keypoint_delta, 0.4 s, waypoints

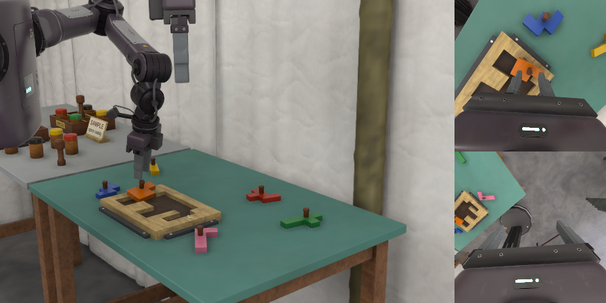R -75 142 977, 0 100 0, 9 0 -100, 110. L -232 486 1541, -15 97 20, 31 -15 94, 34. Base. Camera 573, -1 27 96, 100 2 0

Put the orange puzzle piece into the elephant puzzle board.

R500500500 L497518502500498504500499504 B500500500
